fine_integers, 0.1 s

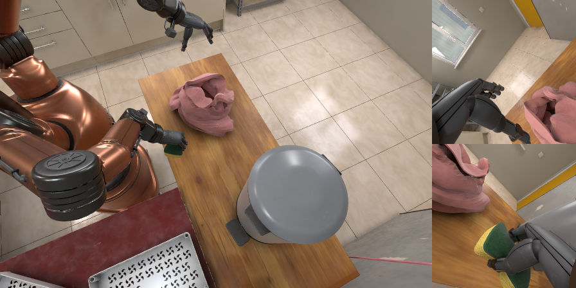R 407 -228 151, 0 -1 -100, 94 -33 0, 28, tips 13 17 105, 18 58 106, 4 56 105, -11 55 103. L 594 -20 380, 0 0 -100, -100 0 0, 81, tips 13 10 103, 18 -89 104, 3 -89 105, -11 -90 102. Camera 397 -602 899, 18 38 -91, 91 -41 1
40748,-22834,15143,25559,18112,-174,2764,1344,1675,10539,1764,5792,10556,351,5606,10540,-1101,5454,10323,59352,-1992,37960,22210,-22217,-7,8060,1260,1027,10332,1776,-8898,10428,337,-8947,10526,-1057,-9014,10208

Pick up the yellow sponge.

41558,-28368,15122,25050,18591,85,1221,1252,2526,10429,1767,5325,10502,359,5380,10494,-1025,5083,10209,59382,-1965,37954,22210,-22222,-1,8060,1260,1027,10332,1776,-8898,10428,337,-8947,10526,-1057,-9014,10208
